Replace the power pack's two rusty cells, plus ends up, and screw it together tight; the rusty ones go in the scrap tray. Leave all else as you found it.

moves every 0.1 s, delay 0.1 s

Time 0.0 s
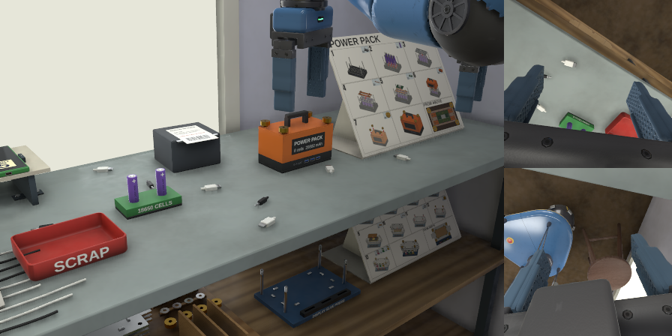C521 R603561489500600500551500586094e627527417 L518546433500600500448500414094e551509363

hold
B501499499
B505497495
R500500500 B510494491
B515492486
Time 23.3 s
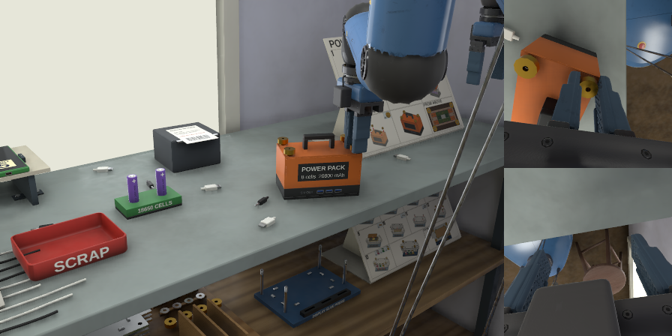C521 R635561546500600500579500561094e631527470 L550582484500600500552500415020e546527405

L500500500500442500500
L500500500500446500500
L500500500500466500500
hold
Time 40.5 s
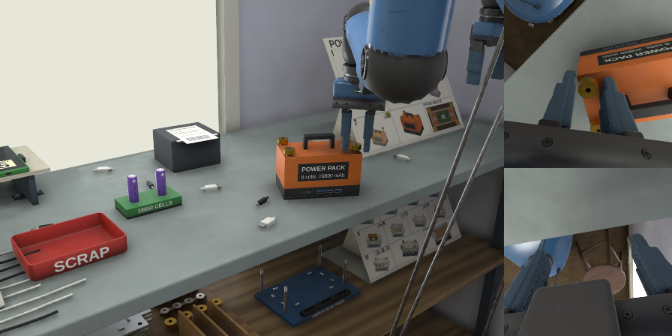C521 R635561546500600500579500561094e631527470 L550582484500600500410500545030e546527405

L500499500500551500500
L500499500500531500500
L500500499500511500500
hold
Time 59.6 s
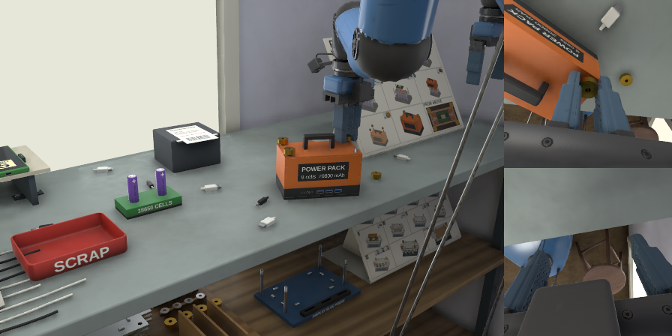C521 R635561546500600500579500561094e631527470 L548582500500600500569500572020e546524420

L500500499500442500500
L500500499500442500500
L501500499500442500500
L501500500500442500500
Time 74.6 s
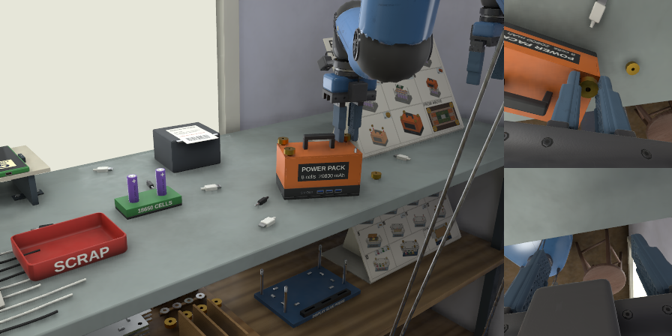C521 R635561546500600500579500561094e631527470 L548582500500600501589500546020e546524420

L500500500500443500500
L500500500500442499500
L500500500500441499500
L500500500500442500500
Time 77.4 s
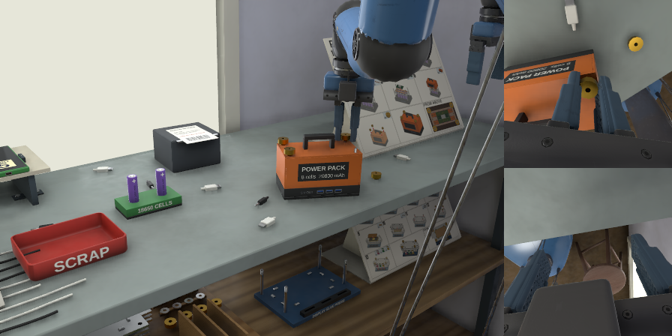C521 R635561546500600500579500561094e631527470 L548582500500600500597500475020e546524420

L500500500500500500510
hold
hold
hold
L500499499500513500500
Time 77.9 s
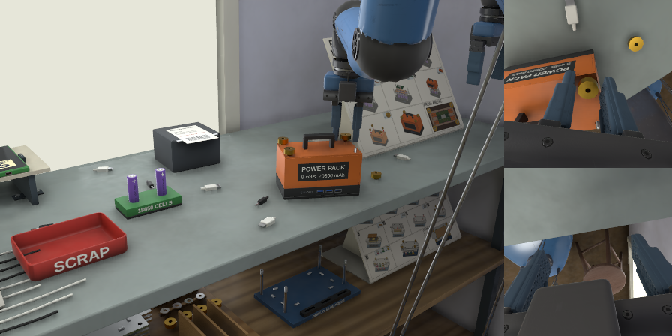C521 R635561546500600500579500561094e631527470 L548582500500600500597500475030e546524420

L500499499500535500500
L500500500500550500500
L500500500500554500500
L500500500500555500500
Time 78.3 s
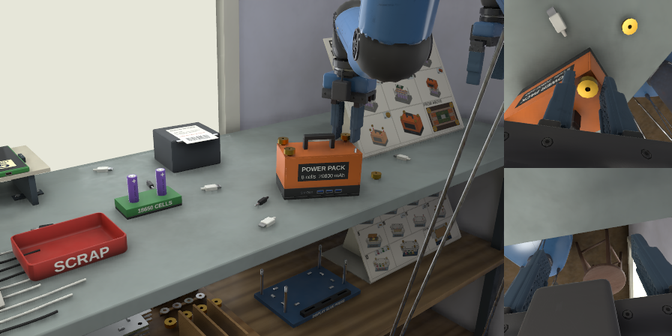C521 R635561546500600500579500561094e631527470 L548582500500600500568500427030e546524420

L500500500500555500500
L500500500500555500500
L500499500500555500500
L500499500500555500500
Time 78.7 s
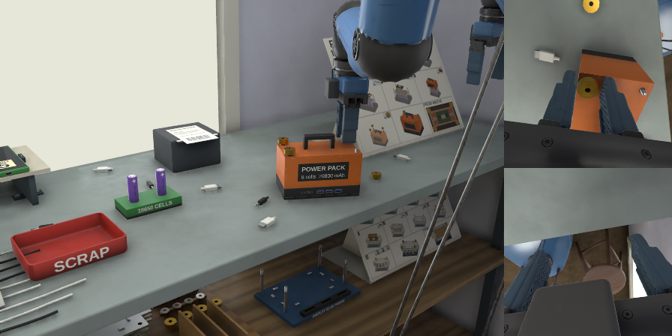C521 R635561546500600500579500561094e631527470 L548582500500600500491500400030e546524420

L500500500500555500500
L500500500500555500500
L500500500500555500500
L500500500500555500500
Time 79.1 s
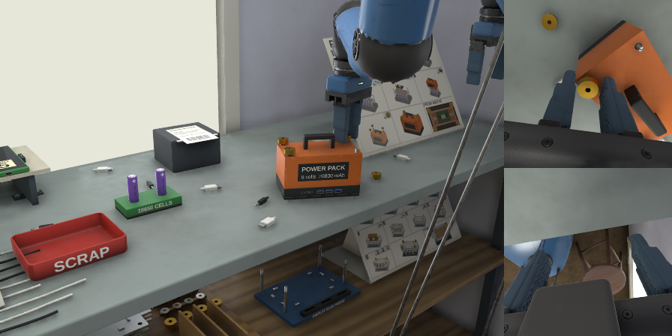C521 R635561546500600500579500561094e631527470 L548582500500600500419500441030e546524420

L500500499500555500500
L500500499500555500500
L500499500500555500500
L500499500500555500500
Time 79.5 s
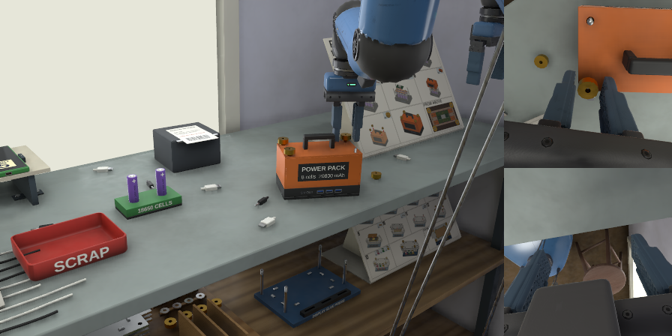C521 R635561546500600500579500561094e631527470 L548582500500600501402500522030e546524420

L500500500500555500500
L500500500500542501500
L500500500500520501500
hold
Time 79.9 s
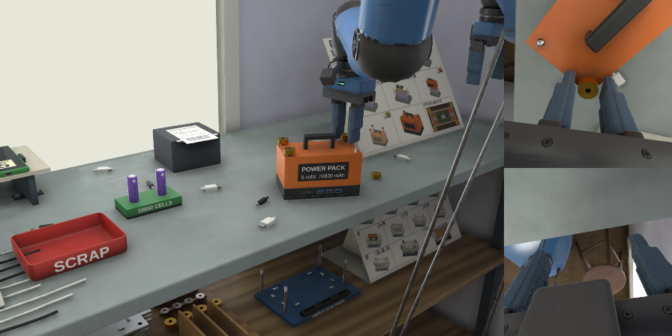C521 R635561546500600500579500561094e631527470 L548582500500600500439500579030e546524420

hold
L500499500500500500482
hold
hold
hold
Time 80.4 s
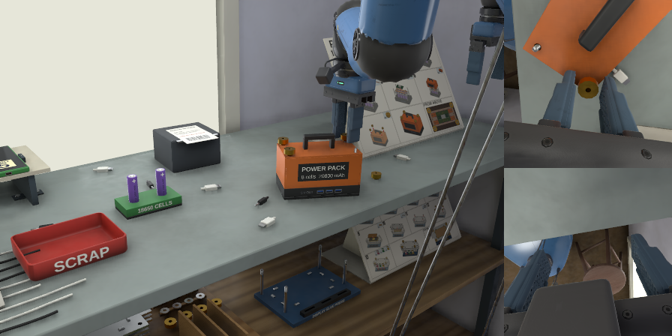C521 R635561546500600500579500561094e631527470 L548582500500600500441500580026e546524420

hold
hold
L500500500500496500500
L500500500500476500500
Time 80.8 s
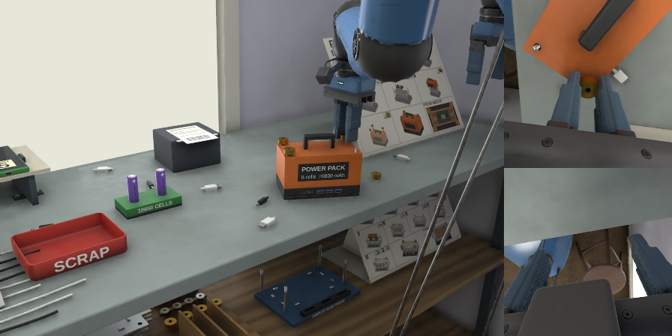C521 R635561546500600500579500561094e631527470 L548582500500600500440500580020e546524420

L500500500500455500500
L500500500500447500500
L500500500500445500500
L500500500500445500500
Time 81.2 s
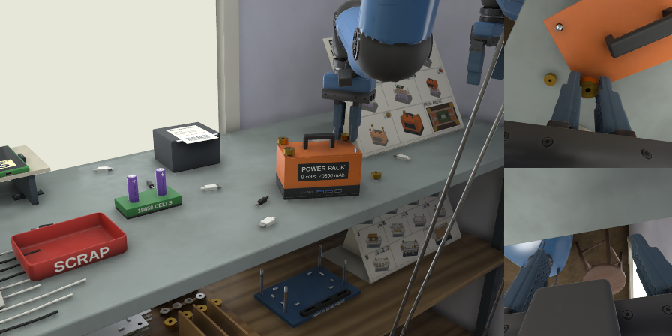C521 R635561546500600500579500561094e631527470 L548582500500600500403500526020e546524420

L500500500500445500500
L500500500500445500500
L500500500500445500500
L500500500500445500500
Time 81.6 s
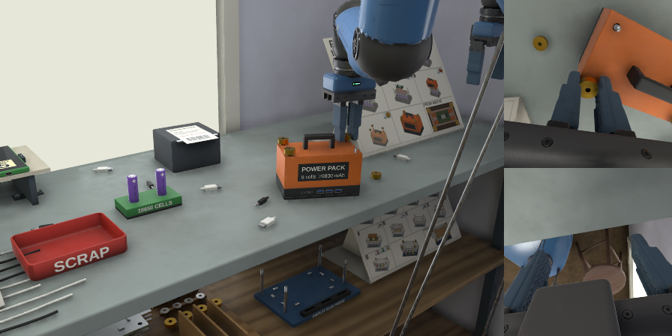C521 R635561546500600500579500561094e631527470 L548582500500600500417500444020e546524420

L500500500500445500500
L500500500500445500500
L500500500500445500500
L500500500500445500500
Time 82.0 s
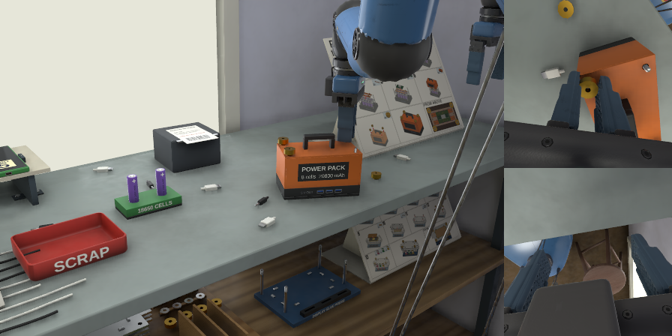C521 R635561546500600500579500561094e631527470 L548582500500600500487500401020e546524420

L500500500500445500500
L500500500500445501500
L500500500500445501500
L500500500500445500500
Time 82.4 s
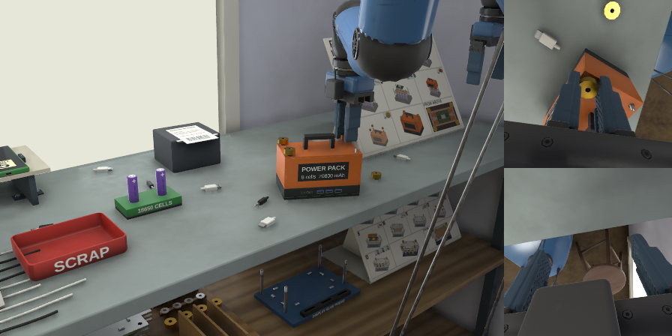C521 R635561546500600500579500561094e631527470 L548582500500600500566500425020e546524420

L500499500501449500500
L500494500500468500500
L500490500500489500500
L500492500
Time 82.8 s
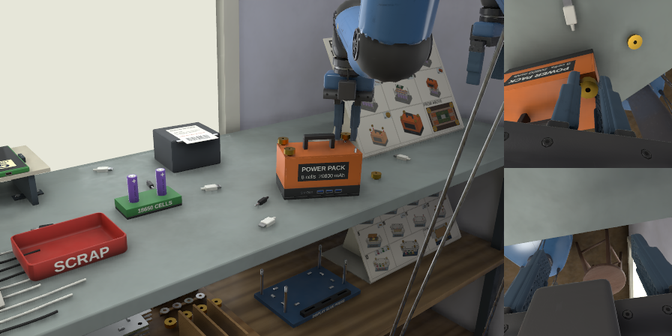C521 R635561546500600500579500561094e631527470 L548580500500600500597500475020e546524420

hold
hold
hold
L500495500500502500500
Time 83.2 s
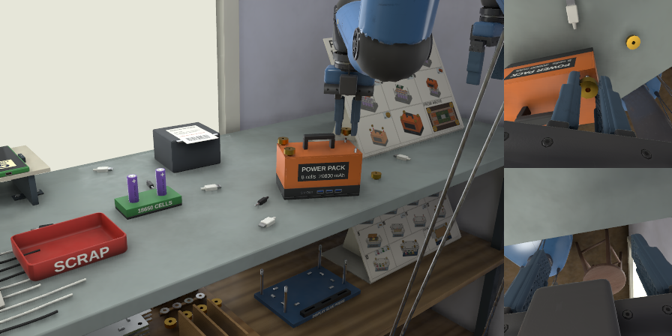C521 R635561546500600500579500561094e631527470 L548579500500600500597500476020e546524420

L501492501500507500500
L502494503500520500500
L504497505500533500500
L505499506500542500500
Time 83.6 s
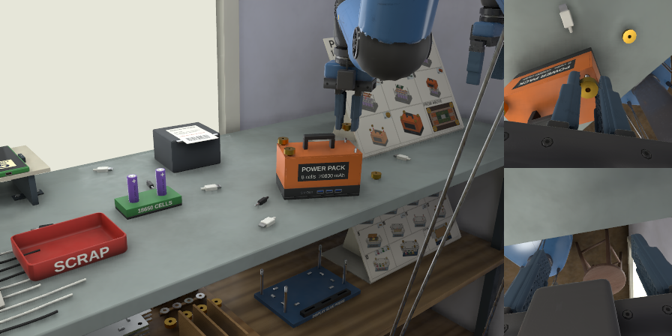C521 R635561546500600500579500561094e631527470 L549576502500600500586500448020e546523422

L506500507500548500500
L506500508500551500500
L506499508500551500500
L505500507500550500500
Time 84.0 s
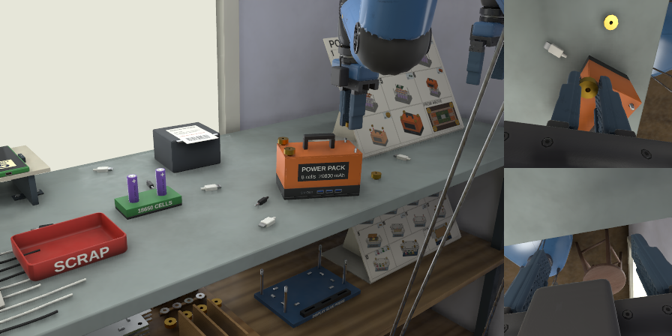C521 R635561546500600500579500561094e631527470 L551576505500600500526500403020e547522425

L505500507500551500500
L506499507500551500500
L506499508500551500500
L506500508500551500500
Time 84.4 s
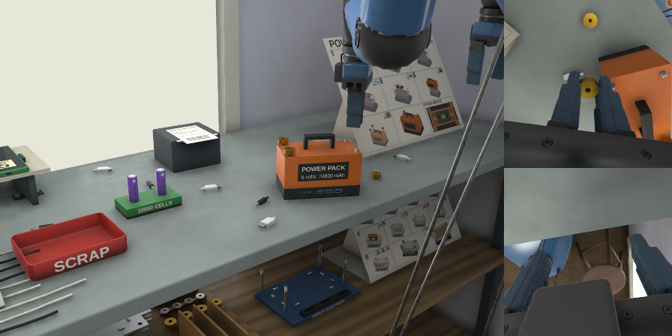C521 R635561546500600500579500561094e631527470 L554576508500600500450500413020e548521429

L506499508500551500500
L506500507500551500500
L506500507500550500500
L505505506500544500500
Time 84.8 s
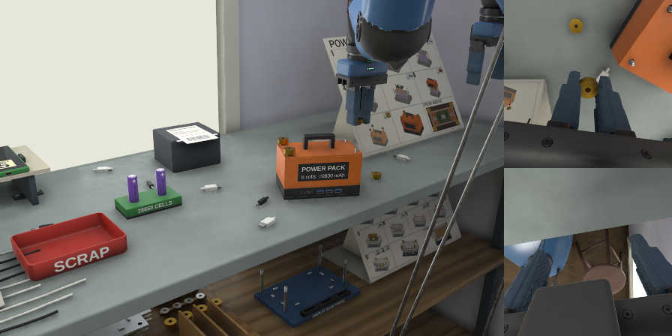C521 R635561546500600500579500561094e631527470 L556577512500600500403500474020e549519432

L504514505500536500500
L502530503500522500500
L501544502500508500500
L500548500
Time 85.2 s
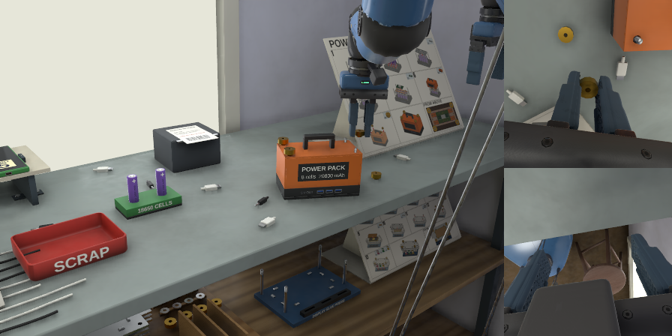C521 R635561546500600500579500561094e631527470 L557589514500600499400500509020e550517436

L500543500501500500500
L500531500501500500500
L500520499
L500509499
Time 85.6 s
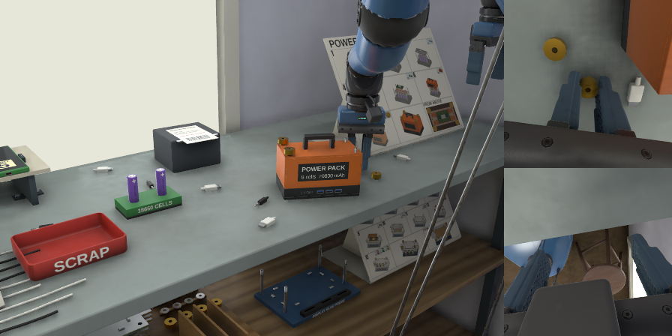C521 R635561547500600500579500561094e631527470 L558604514500600500400500510020e550514440

hold
L500500500
hold
L500500500500500500512
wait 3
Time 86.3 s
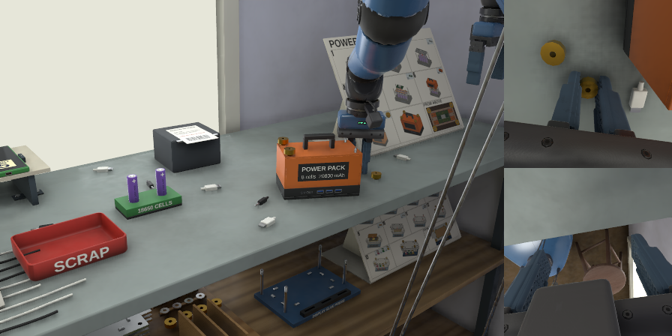C521 R635561546500600500579500561094e631527470 L558605514500600500400500510020e550514440

hold
hold
L500498500
L500488500
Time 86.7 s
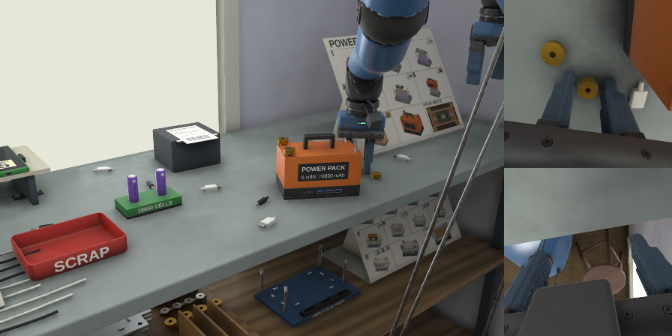C521 R635561546500600500579500561094e631527470 L558605514500600500400500510032e550514440

L500476500
L500463499
L500453499
L499449499500501500500
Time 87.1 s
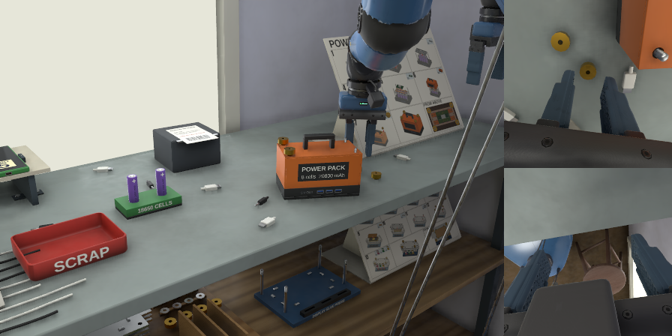C521 R635561546500600500579500561094e631527470 L558589514500600501400500510032e549518435

L498451499499504500500
L492464497499514500500
L485478495500525500500
L479489491499537500500
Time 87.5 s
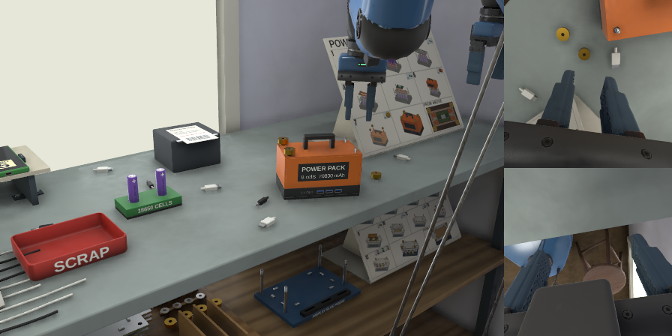C521 R635561546500600500579500561094e631527470 L554573512500600501405500531032e548519432

L474494489499545500500
L473496489500548500500
L473496488500548500500
L473496488500548500500
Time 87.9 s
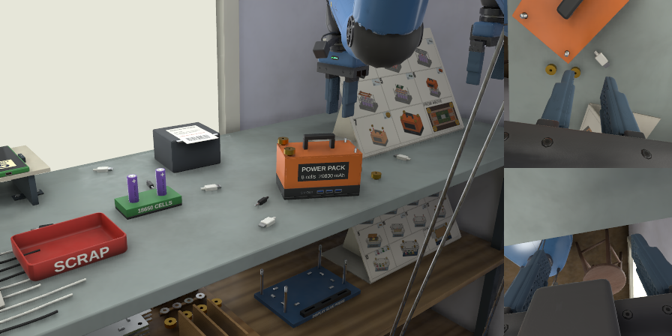C521 R635561546500600500579500561094e631527470 L542571507500600500448500586032e544521427

L472496489500549500500
L473497489500549501500
L473496489500549501500
L473496488500548500500
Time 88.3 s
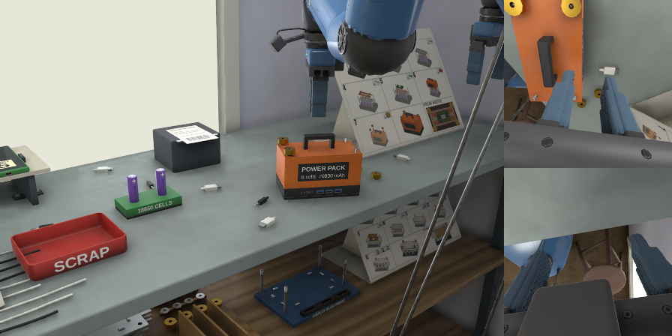C521 R635561546500600500579500561094e631527470 L530569502500600500521500598032e541523423

L473496488500548500500
L474497489500547500500
L476499490500542501500
L484505493500529501500
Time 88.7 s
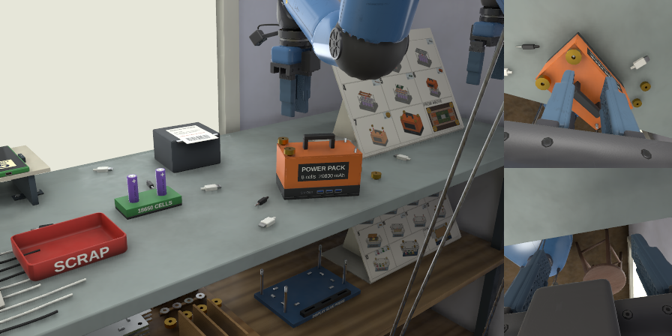C521 R635561546500600500579500561094e631527470 L518568497500600500579500562032e538523420

L492511496500517500500
L495510498500508500500
L497506499
L499503500
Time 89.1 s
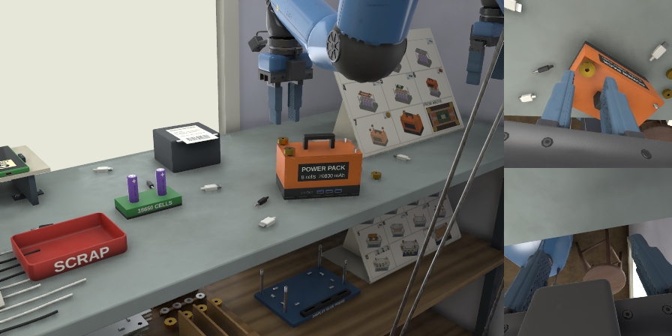C521 R635561546500600500579500561094e631527470 L516572495500600500588500548032e537524419

hold
hold
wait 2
L500507500
L500515500
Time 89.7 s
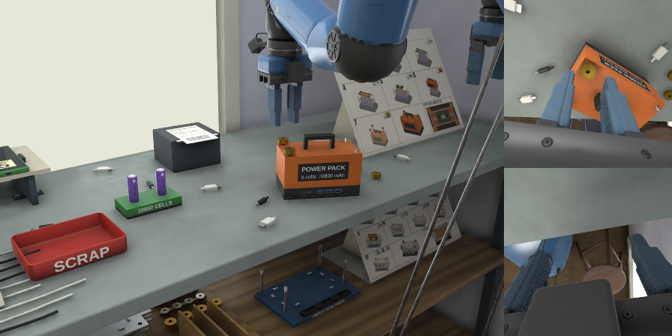C521 R635561546500600500579500561094e631527470 L516573496500600500587500549032e538524419

L500518500
L500517500
L500513500
L500509500
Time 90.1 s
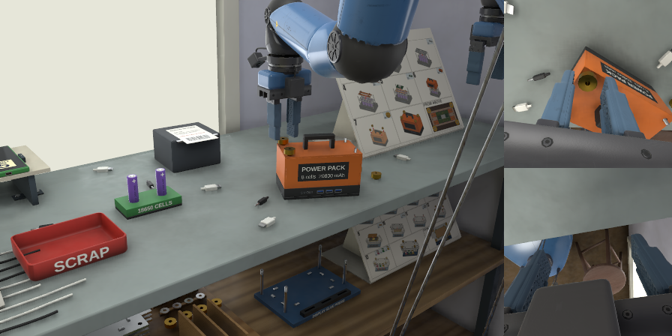C521 R635561546500600500579500561094e631527470 L516581496500600500587500549032e538524419

L500505500
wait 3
L500500500500500500481
hold
hold
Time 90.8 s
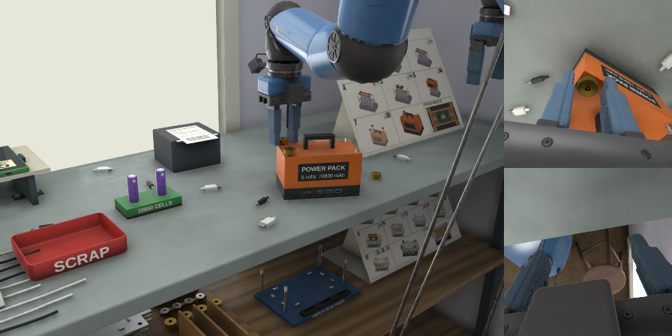C521 R635561546500600500579500561094e631527470 L516582496500600500587500549032e538524419

hold
hold
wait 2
L500501500500500500492
L500502500500486500500
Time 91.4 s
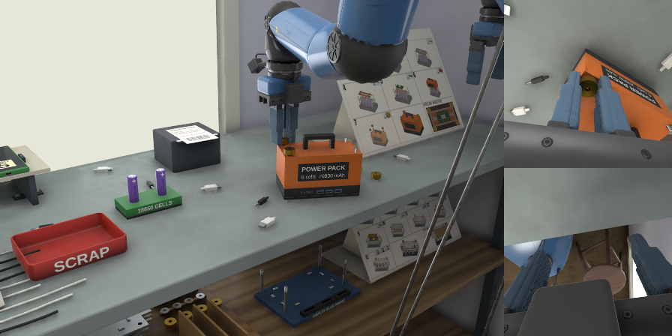C521 R635561546500600500579500561094e631527470 L515582496500600500587500549020e538524419

L500502500500463500500
L500502500500447500500
L501502500500442500500
L501502500500441500500
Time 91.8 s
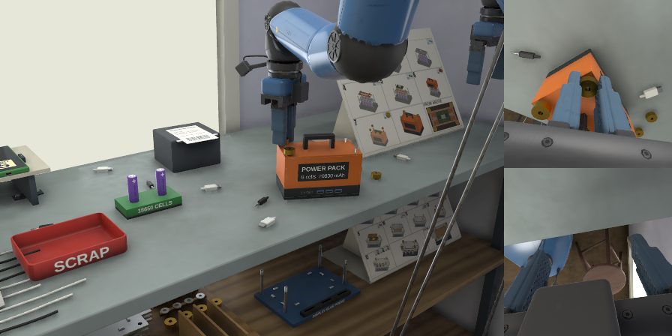C521 R635561546500600500579500561094e631527470 L515582496500600500535500594020e538524419

L501502500500441500500
L501502500500441500500
L501502500500441500500
L500502500500441500500
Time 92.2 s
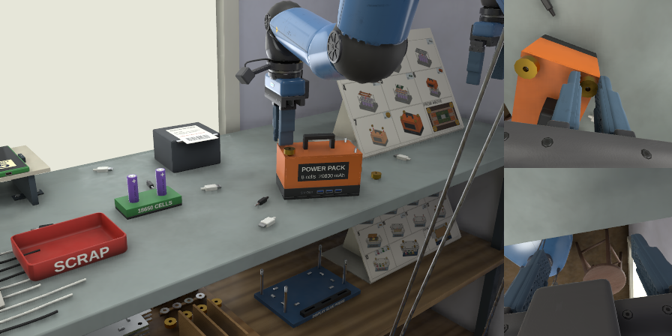C521 R635561546500600500579500561094e631527470 L515582496500600500449500586020e538524419

L500502500500441500500
L500502500500441500500
L501502500500441500500
L500502500500441500500
